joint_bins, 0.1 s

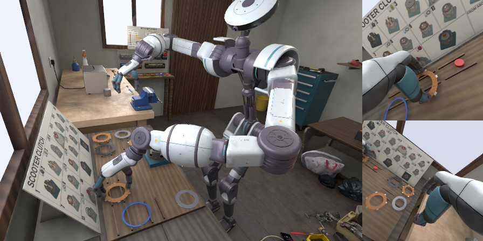R joints 145 82 -122 129 -115 63 -126, 599 -367 286, 0 1 -100, 100 0 0, 86, tips 22 5 153, 30 111 155, 6 112 154. L joints 88 39 -82 92 39 -60 58, 823 124 41, 1 1 -100, -99 10 -1, 75, tips 21 -10 153, 30 -104 155, 6 -107 155. Torso joints 484. Base. Camera 953 734 647, -51 -74 -44, -84 53 8

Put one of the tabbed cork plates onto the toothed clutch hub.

128 128 128 128 128 128 128 185 128 128 128 128 128 128 128 128 128 128 128 128 128 128 128 128 125 129 118 127 128 134 128 128 131 127 128 128 128 128
